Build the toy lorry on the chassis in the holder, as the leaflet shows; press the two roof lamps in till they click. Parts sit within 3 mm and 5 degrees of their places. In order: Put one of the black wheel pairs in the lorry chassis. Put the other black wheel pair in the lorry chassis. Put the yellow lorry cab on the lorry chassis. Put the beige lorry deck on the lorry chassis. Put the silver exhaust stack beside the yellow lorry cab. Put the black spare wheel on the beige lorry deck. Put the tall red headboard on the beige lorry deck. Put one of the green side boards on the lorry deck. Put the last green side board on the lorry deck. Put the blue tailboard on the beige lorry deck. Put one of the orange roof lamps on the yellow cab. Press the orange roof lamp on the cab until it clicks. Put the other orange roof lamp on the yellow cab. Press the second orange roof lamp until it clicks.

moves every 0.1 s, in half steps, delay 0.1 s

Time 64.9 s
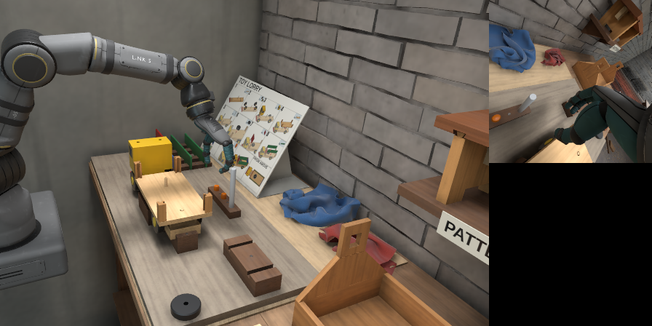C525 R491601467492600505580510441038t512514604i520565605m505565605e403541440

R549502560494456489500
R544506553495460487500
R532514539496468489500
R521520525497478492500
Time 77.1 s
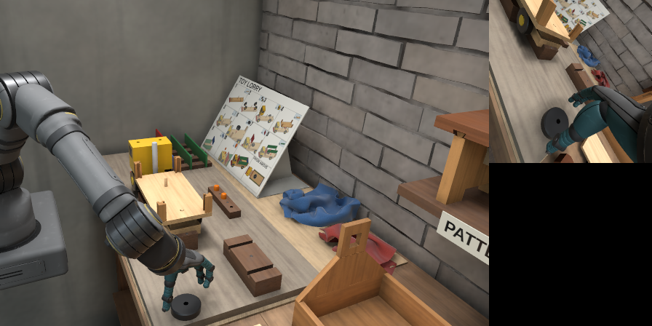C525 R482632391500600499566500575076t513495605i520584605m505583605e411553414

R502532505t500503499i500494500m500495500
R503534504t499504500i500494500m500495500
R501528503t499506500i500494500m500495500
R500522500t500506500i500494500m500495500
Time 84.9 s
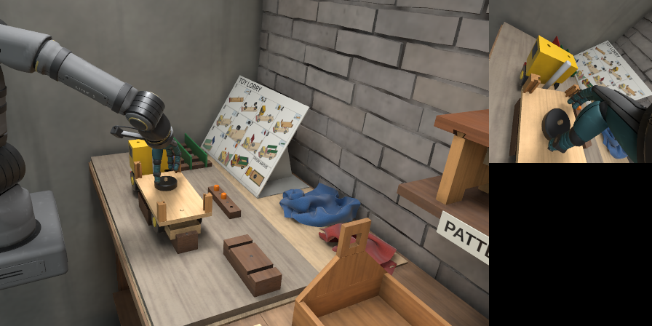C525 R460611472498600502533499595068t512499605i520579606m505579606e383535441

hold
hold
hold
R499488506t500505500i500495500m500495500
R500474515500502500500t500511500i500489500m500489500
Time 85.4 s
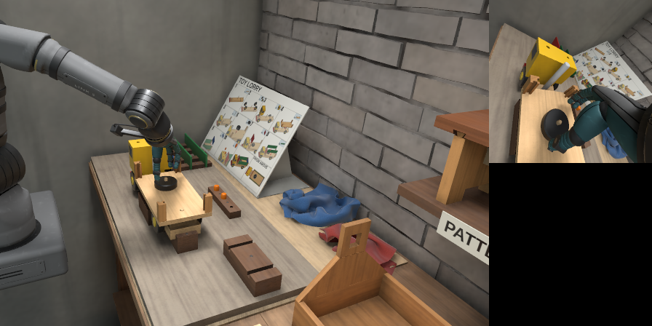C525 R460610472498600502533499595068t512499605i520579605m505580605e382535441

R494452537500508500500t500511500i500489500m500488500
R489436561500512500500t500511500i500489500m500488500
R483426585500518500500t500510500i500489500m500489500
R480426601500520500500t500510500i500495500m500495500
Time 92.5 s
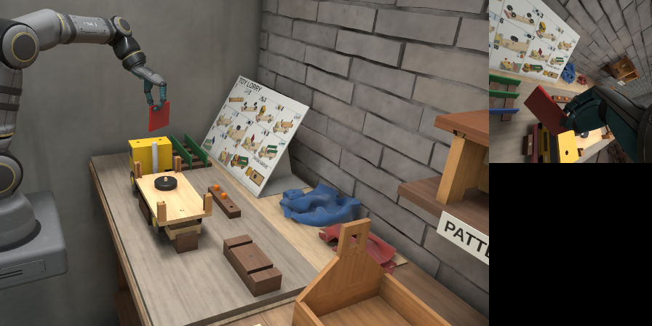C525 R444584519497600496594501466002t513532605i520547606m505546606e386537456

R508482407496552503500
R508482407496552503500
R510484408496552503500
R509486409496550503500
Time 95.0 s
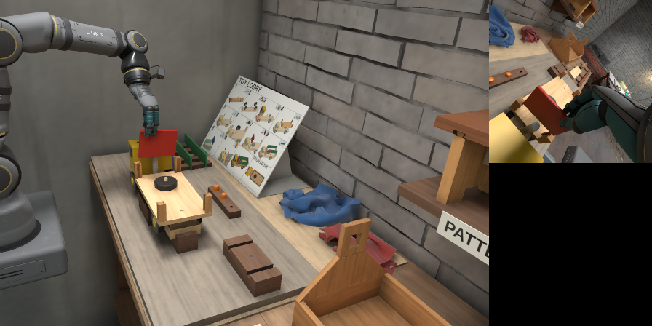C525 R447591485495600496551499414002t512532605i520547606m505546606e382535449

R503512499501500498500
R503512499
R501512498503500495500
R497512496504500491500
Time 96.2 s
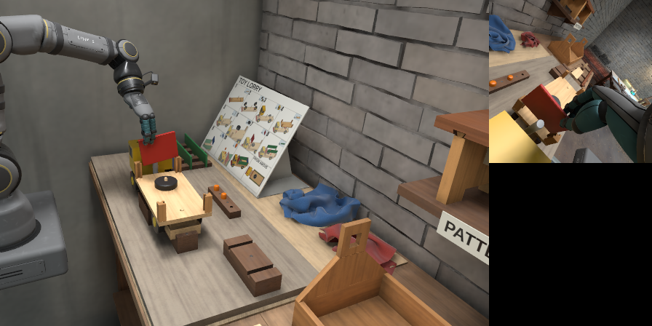C525 R446595484504600500551498414002t512532605i520546605m505546606e379535447

hold
R501494498
R501486498
R500478500
R502476501
R502482501
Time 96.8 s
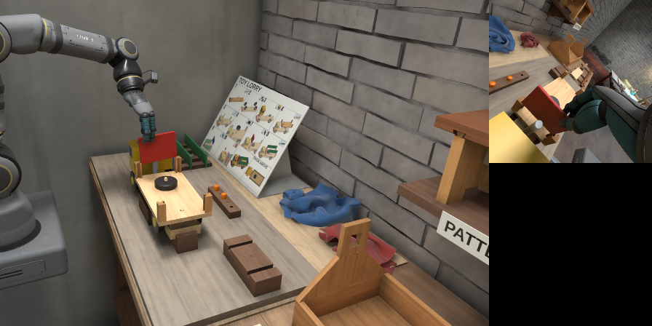C525 R446593484504600500551498414002t512532605i520546605m505546606e378535446

hold
hold
hold
hold
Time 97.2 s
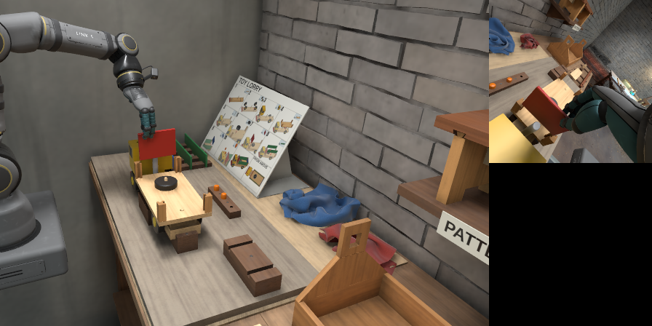C525 R446592484504600500551498414002t512532605i520546605m505546606e378535446

hold
Rt502511496i499494498m500494497
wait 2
R501498498501502498500
R499498497502504496500
R497498496503506493500
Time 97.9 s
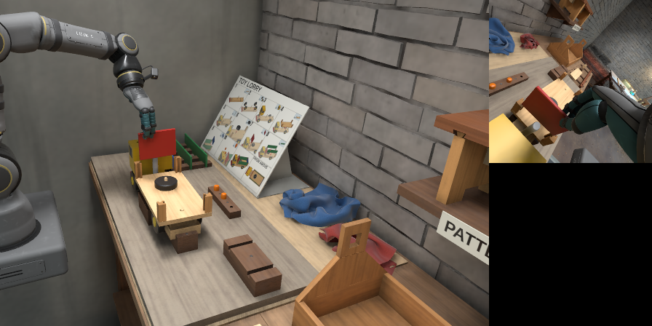C525 R446592484504600500551498414002t513532605i521546605m505546606e378535446

R495498497505508489500
R495498497505508489500
R495498497504508491500
hold
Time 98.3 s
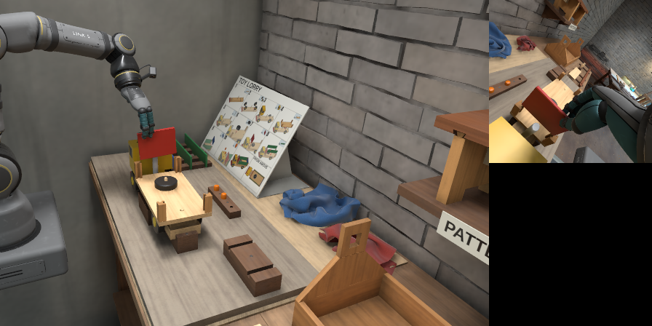C525 R446591484509600502547498412002t513532605i521546605m505546606e377534445

hold
hold
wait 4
R501502498
R502504496498498499500
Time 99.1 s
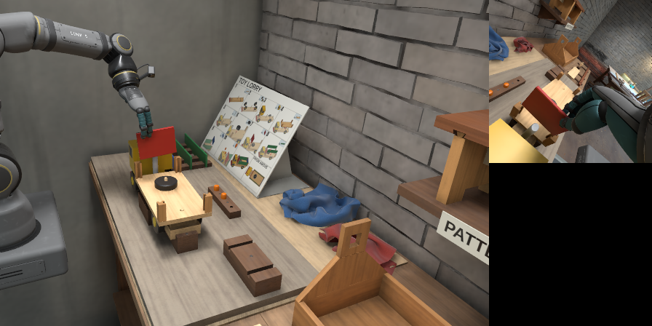C525 R445591484511599503545497411002t513532605i521546605m505546606e376534445

R502506496
R501508498
R503510499
R502512501
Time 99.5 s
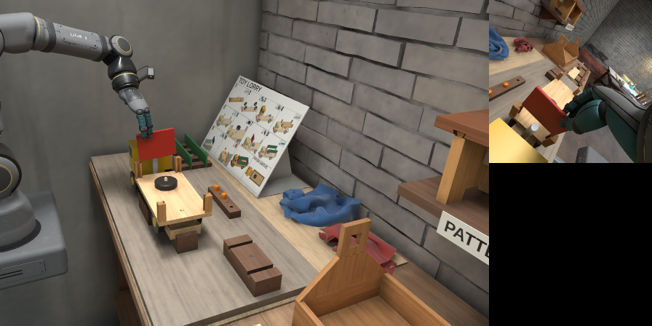C525 R445592483512599502546497411002t513532605i521546605m505546606e376534445

R501512498
R501510498499500502500
R503508499497500505500
R506506501495500511500
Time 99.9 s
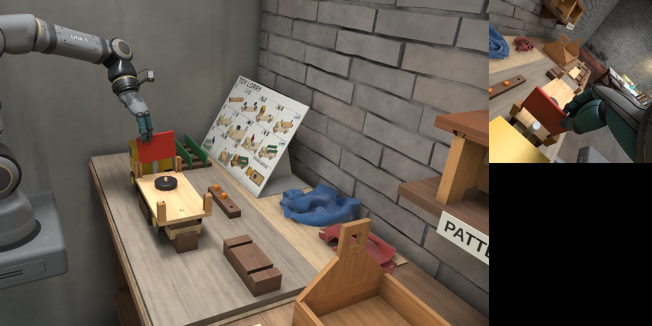C525 R445594483511599502546496411002t513532605i521546605m505546606e376534445

R510506502494500513500
R511508505494500513500t503511497i498494498
R508506502496500509500
hold
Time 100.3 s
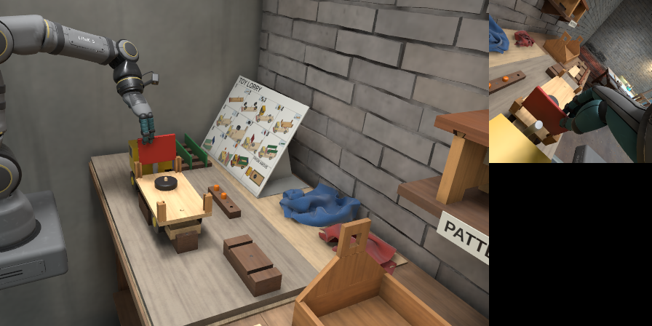C525 R446595484504600498546497411002t513532605i520546606m505546606e380535448

hold
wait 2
R502506501
R502512501
R502524501
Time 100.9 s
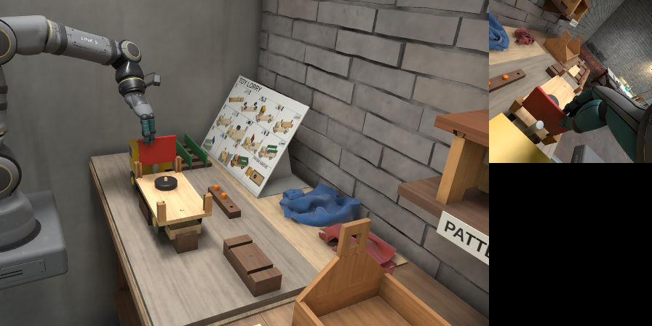C525 R446596484503600498546497412002t513532605i520546606m505546606e380535448

R502530501499500502500
R502534501
R502532501
R500526500
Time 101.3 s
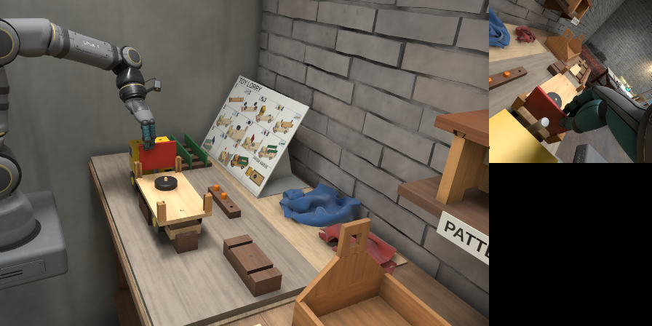C525 R446600484503600498546497412002t513532605i520546606m505546606e381535449

R500518500t501512496
R500510500
R503506499
R503504499
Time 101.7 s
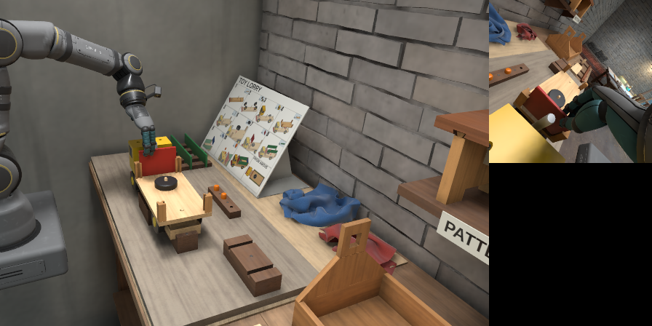C525 R446603484503600498546497412002t513532605i520546606m505546606e382535449

hold
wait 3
Rt501506498i499497499m500497498
R500500500t501500500i500499500m500499500
R500498500t500499500i500501500m500501500
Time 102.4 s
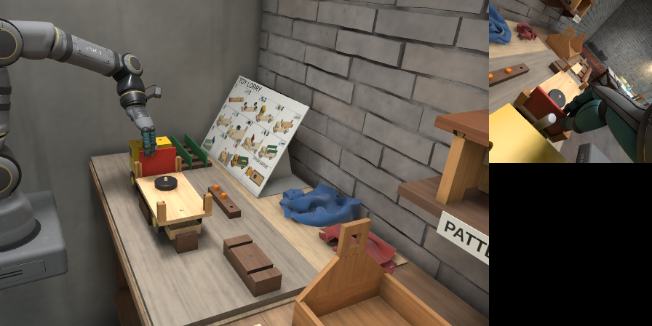C525 R446604484503600498546497412003t513531605i520547606m505546606e382535450

R500494500t500499500i500502500m500502500
R503480499t500498500i500503500m500503500
R502464501500498500500t500497500i500503500m500503500
R505450509500494500500t500493500i500508500m500508500
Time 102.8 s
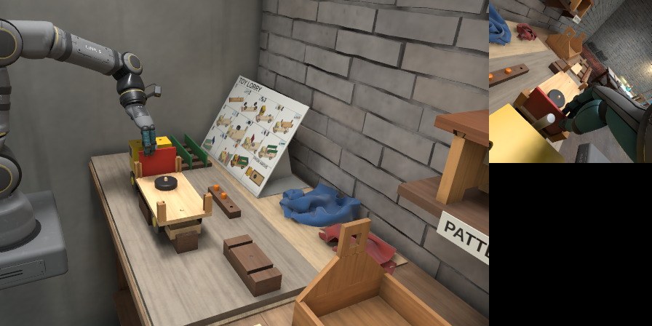C525 R446602484503600498547497412007t513529605i520549606m505548606e382535449

R506446520500488500500t500489499i500511499m500511499
R513458543500476500500t500491499
R517476563500466500500i500505500
R522492581499456502500t500498500m500502500
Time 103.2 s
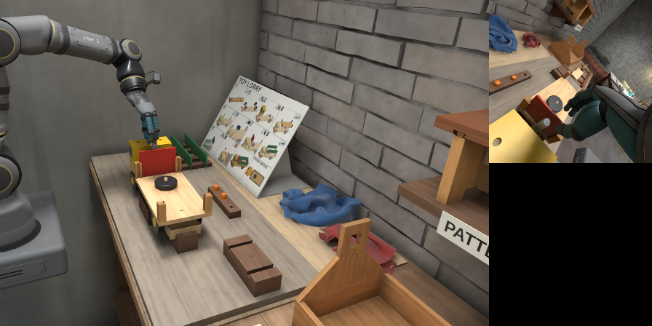C525 R448594490503600498556497417028t513519604i520559605m505559605e382535450

R523500588499450502500
R526504591500448500500
R525508593502446501500
R526512596502446501500
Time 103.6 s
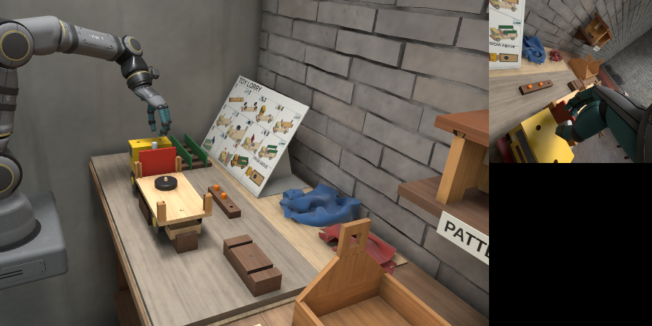C525 R451595502503600498574497432029t513519605i520560606m505560605e385536453

R526516596502446501500
R526520596502446501500
R524524595502446501500e537520528
R526530596502446501500
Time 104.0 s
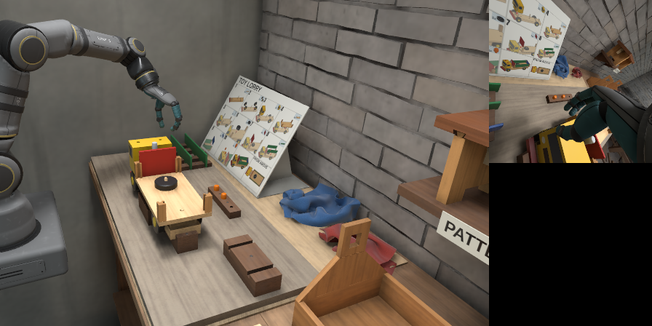C525 R455598519502600499592498460028t513519605i520560606m505560605e391540460

R527538594502446501500
R527544594502446501500
R525548593502446501500
R524548595502446501500
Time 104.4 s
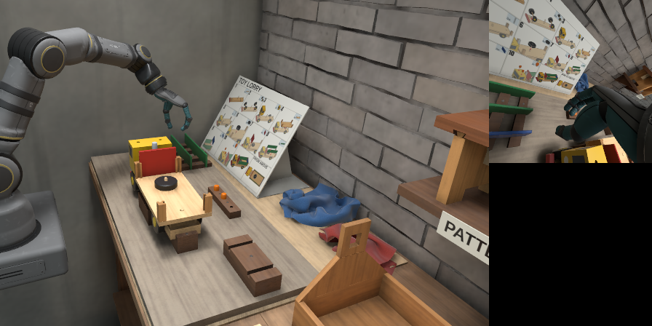C525 R458603533501600499599498485028t513519605i520560606m505560605e397543464

R526548596502446501500
R526548596502446501500
R527550594502446501500
R527550594500446500500
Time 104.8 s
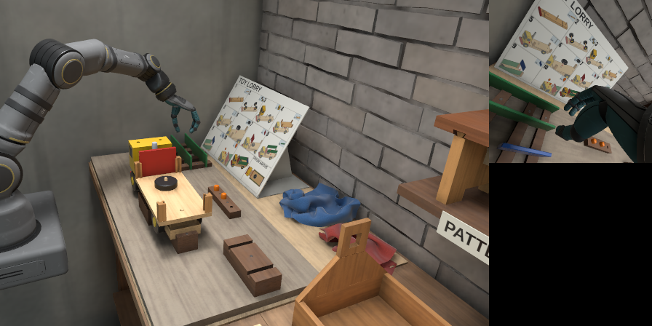C525 R462611548501600500599499514028t513519605i520560606m505560605e403549470

R527550594500448500500
R524548591500450500500
R522548581502454501500
R517544559502466501500
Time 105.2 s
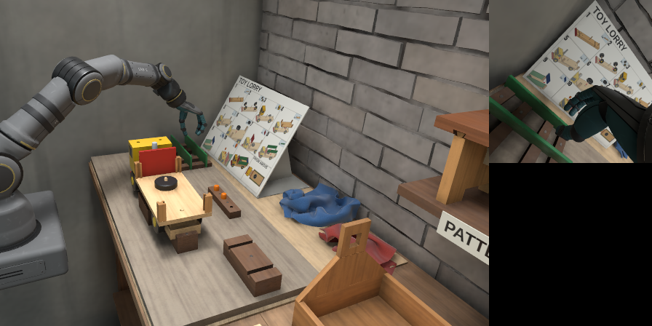C525 R466619564500600499590500544028t513519605i520560606m505560605e411563480

R513540539502476501500
R507528519
R503516508
hold
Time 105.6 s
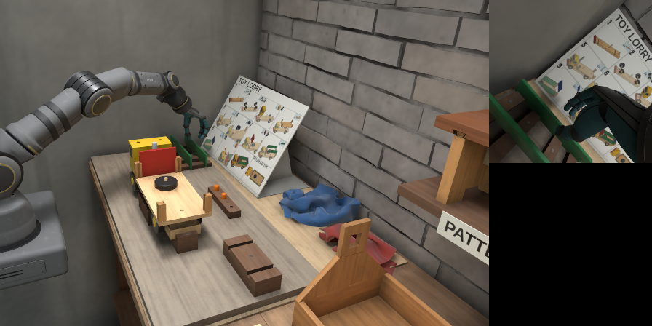C525 R468624569500600499585501553028t513519605i520560606m505560605e413568483

hold
hold
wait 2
R501508498t500506500i500494500m500496500
R502518496503500499500
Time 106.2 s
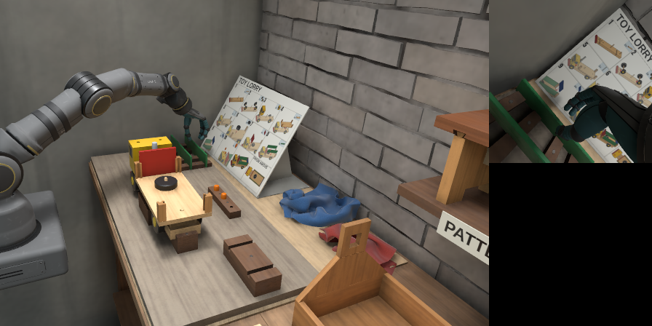C525 R468625570500600499585500553028t513519605i520560606m505560605e414569483

R504528497t500506500i500494500m500496500
R504528497t500505500i500494500m500496501
R501526498t500505500i500494500m500496500
R501520498t500505500i500494500m500495500
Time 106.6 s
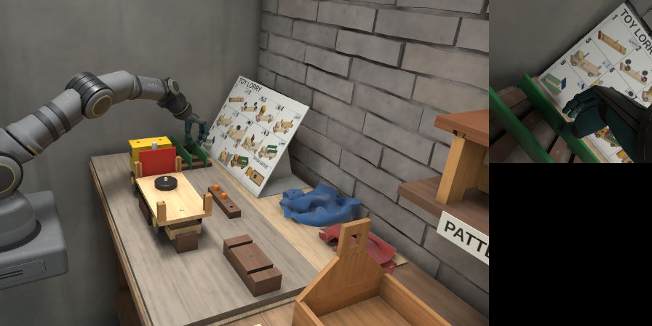C525 R468630569500600500585500553013t513527605i520551606m505554606e414569483

Rt500505500i500493500m500494500
Rt500505500i500493500m500495500
Rt500505500i500494499m500495500
Rt500500499i499498499m500494500
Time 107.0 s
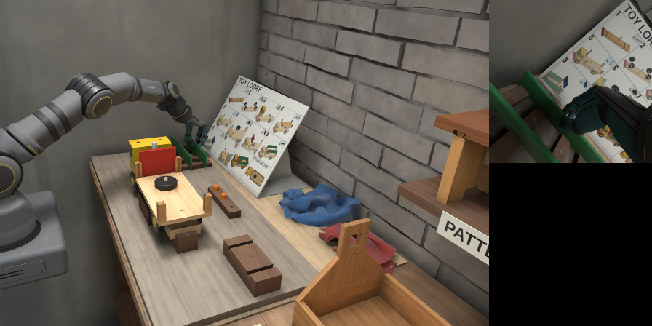C525 R468631569500600501585499553004t513530605i521546607m505548605e414570483

R500500500t500500499m500495500
Rt500506498i499495498m500499499
Rt500511497i499493498m500499498
Rt501515496i499492498m500498498
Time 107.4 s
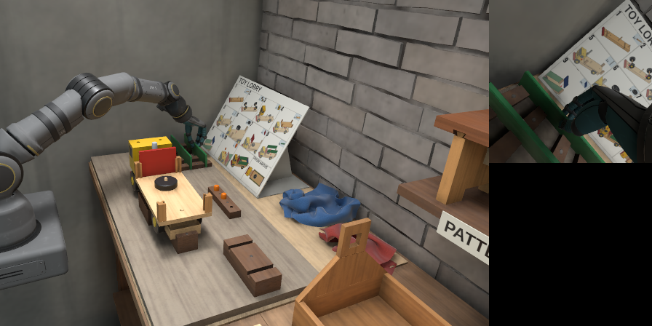C525 R468631569500600500585500553003t513529605i521545606m505545605e414570483

hold
Ri497491497
Rt501512497m499496498
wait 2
R501488498
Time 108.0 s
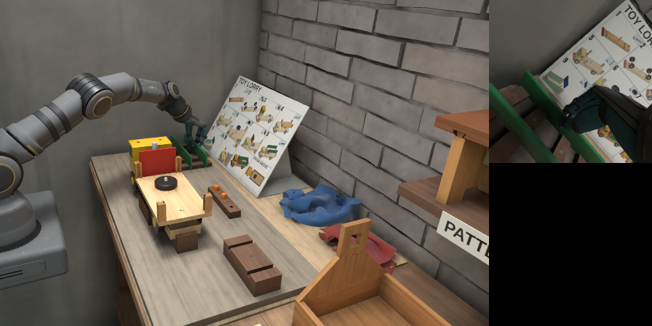C525 R468631570500600501585499553002t513531605i521545607m505545605e414570483

R502476496
R502454492
R501438483
R504436458
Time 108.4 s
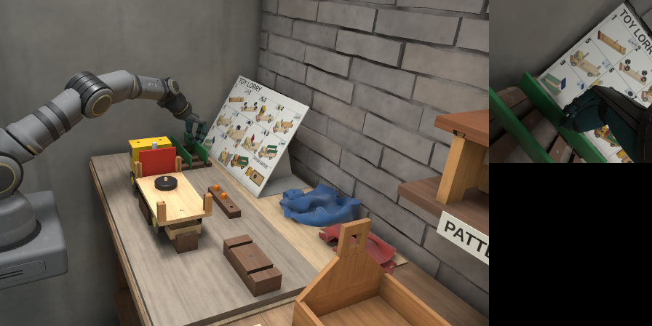C525 R468626569500600501585499553002t512531605i521545606m505545605e414568482

R507444428
R509450396e496418410
R509452372502502501500
R510450359
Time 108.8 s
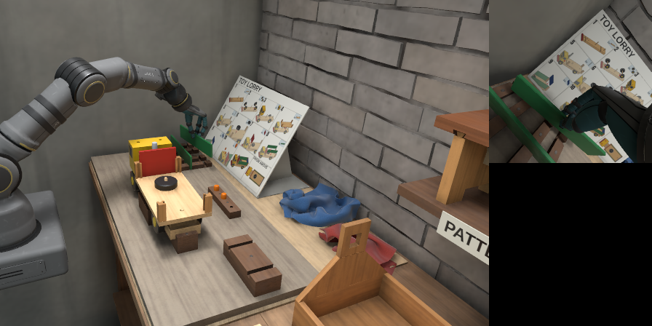C525 R469618558501600501585499553001t512531605i521544606m505546605e413559474

R510450355
R510450355501500503500
R511450353
R511450353
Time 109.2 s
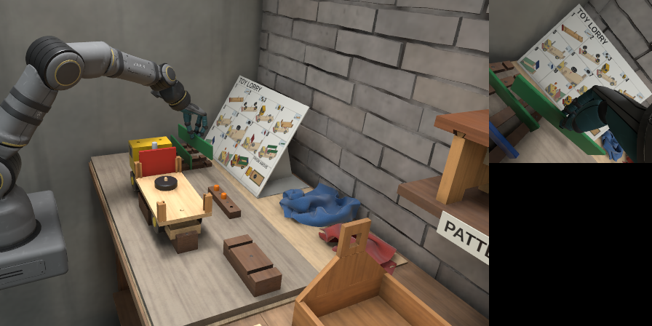C525 R471610536500600502585498552001t512531605i520544606m505546605e408546457

R511450353
R511450353
R511450353501500503500
R511450353
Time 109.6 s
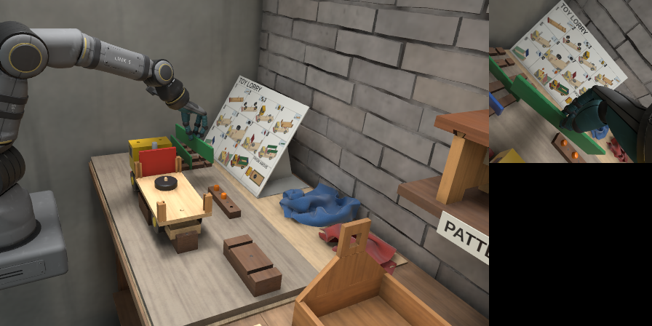C525 R472602513500600503585499552001t512531605i520544606m505546605e396538445

R513450354
R512448356501500503500
R513450358
R512454366502500501500
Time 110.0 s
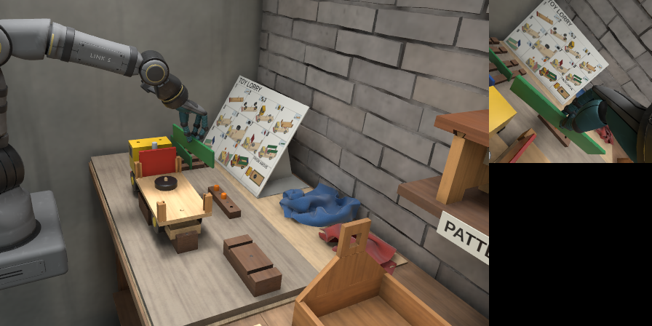C525 R474594487499600503585499552001t512531605i520544606m505546605e381535444

R510464379502500501500
R507492404
R506520435
R504538462
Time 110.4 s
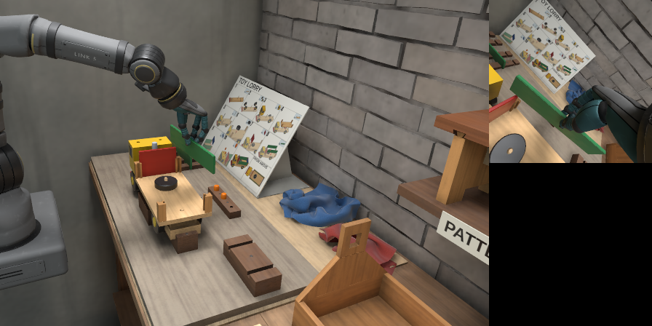C525 R475591470498600504585499552001t512531605i520544606m505546605e378535445

R504538482
R501528494t503513495i498493497m500497498
hold
hold
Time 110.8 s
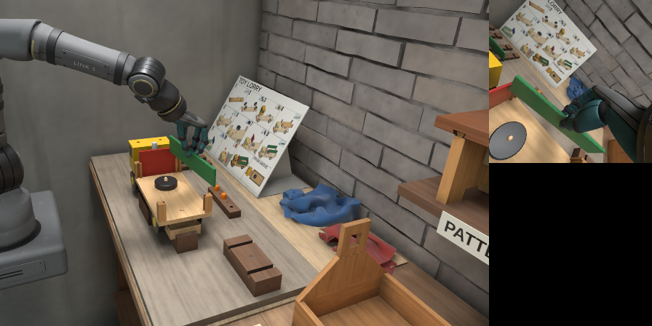C525 R475596468498600504585499552001t512532605i521544606m505546605e379535444

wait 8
R502500501
hold
hold
R502500501
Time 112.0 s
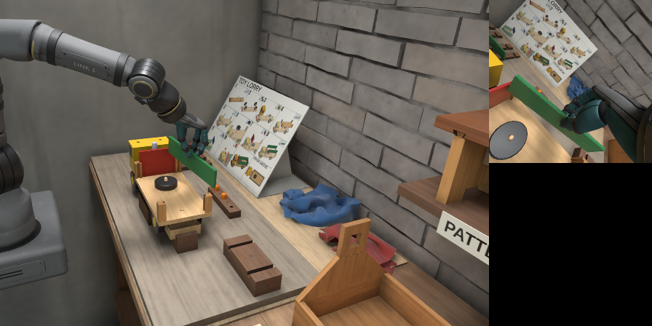C525 R475596468498600504586499552001t512532605i521545606m505547605e379535444

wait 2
R502500501500504500500
R502500501500508500500
R500502500501514498500t504511496i498492497m500495498
R500502500501520498500
R500502500499524497500
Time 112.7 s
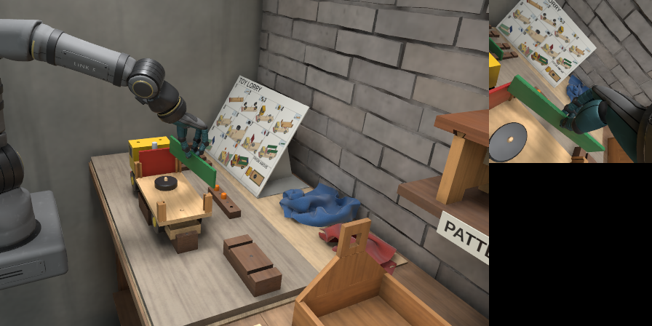C525 R476597469499600504587499549001t512532605i521545606m505547605e379535444

R503502499499526497500
R503502499499522497500
R503502499499518497500
hold
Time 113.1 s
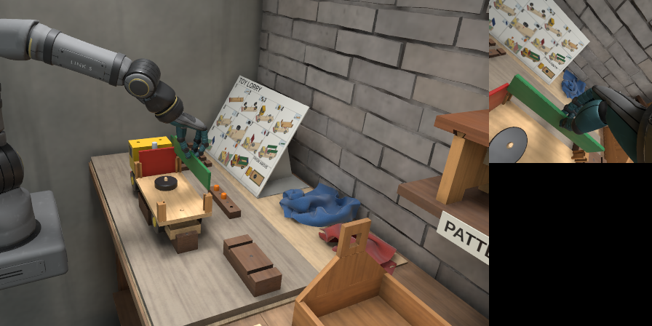C525 R476597468501600504593498537001t513531605i521544606m506546605e376535446

hold
hold
hold
hold
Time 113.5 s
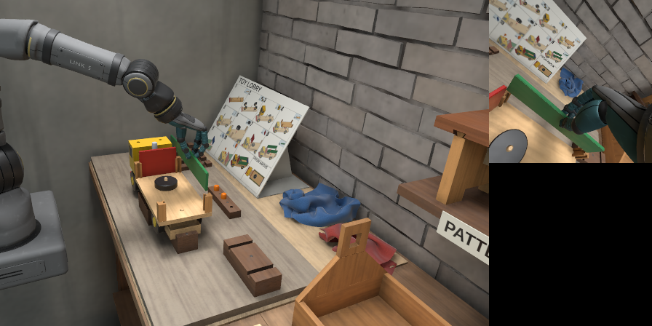C525 R476597469502600504594497533001t513531605i521544606m506546605e375535447

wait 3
R500502500
R500504500
R503508499
R503510499
R503514499
R501512498
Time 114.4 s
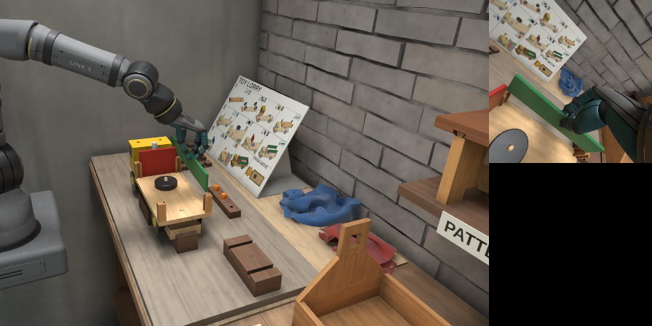C525 R476599468502600504594497533001t513531605i521544606m506546605e376535447

R501512498498500499500
R501510498496500498500
R502510501495500497500
R501510503495500497500
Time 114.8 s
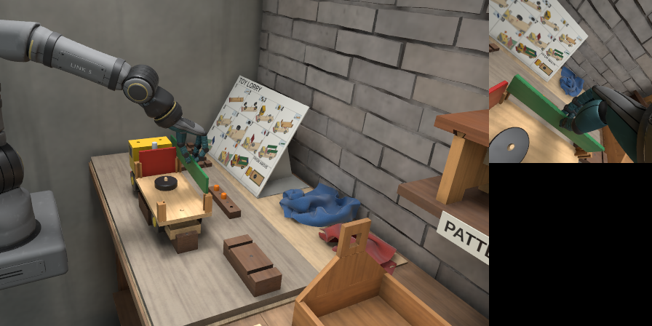C525 R476600468502600502594497533001t513531605i521544606m506546605e376535447

R501510503495500497500
hold
R500504500
hold
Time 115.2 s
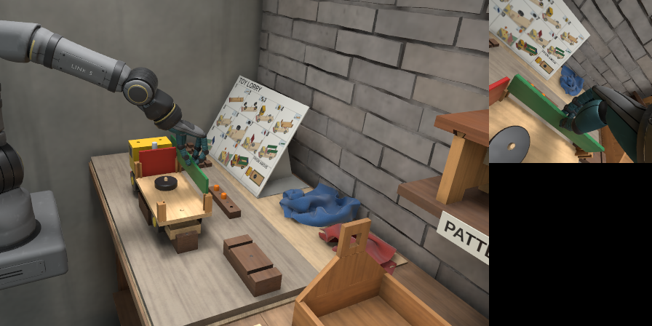C525 R476602469503600500594497533001t513531605i521544606m506546605e376535447

R500500500
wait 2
R500506500
R500514500
R500524500498498499500
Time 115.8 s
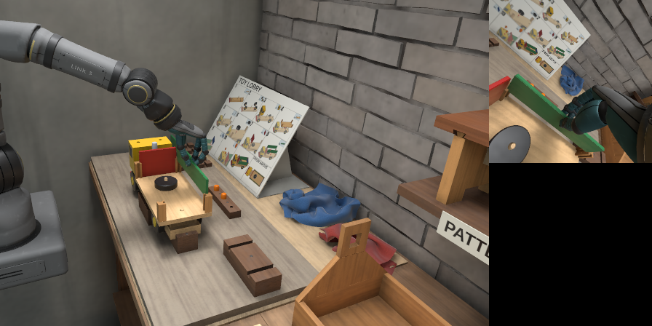C525 R476602469504600500594497533001t513531605i521544606m506546605e376535447

R501532498
R501534498
R501532498
R500526500t504512496m499495498
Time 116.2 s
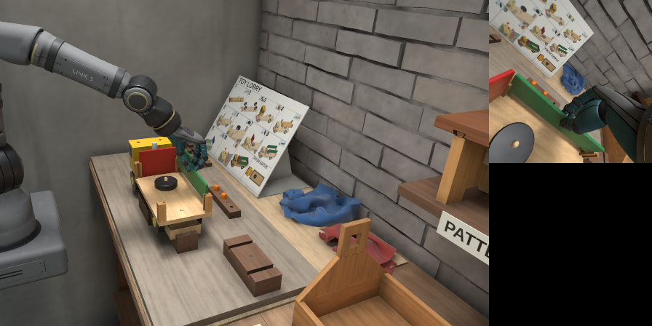C525 R476606468504600499594497534001t513531605i521544606m506546605e377535446

R500518500
R500512500
R501508498
hold
